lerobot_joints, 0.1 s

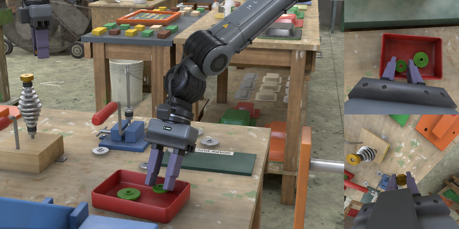R joints 102 62 -125 127 -67 -9 -161, 345 -303 232, 0 0 -100, -73 -68 0, 27. L joints 58 19 -98 63 -29 -29 -77, 609 84 42, 48 -13 -87, -26 -96 0, 32. Torso joints 627. Base. Camera 1508 345 513, -91 -24 -33, -25 97 0
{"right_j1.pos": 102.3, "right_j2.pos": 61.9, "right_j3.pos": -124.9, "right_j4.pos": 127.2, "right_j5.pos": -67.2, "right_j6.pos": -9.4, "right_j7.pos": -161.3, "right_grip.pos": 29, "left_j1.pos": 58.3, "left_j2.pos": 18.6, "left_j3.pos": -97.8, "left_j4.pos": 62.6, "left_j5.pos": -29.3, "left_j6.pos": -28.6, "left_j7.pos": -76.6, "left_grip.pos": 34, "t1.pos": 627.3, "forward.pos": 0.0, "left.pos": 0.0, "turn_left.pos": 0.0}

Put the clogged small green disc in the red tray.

{"right_j1.pos": 102.4, "right_j2.pos": 62.0, "right_j3.pos": -124.9, "right_j4.pos": 127.2, "right_j5.pos": -67.2, "right_j6.pos": -9.3, "right_j7.pos": -161.4, "right_grip.pos": 0, "left_j1.pos": 57.0, "left_j2.pos": 16.9, "left_j3.pos": -98.6, "left_j4.pos": 59.0, "left_j5.pos": -27.2, "left_j6.pos": -27.2, "left_j7.pos": -77.9, "left_grip.pos": 0, "t1.pos": 627.4, "forward.pos": 0.1, "left.pos": 0.0, "turn_left.pos": 0.0}
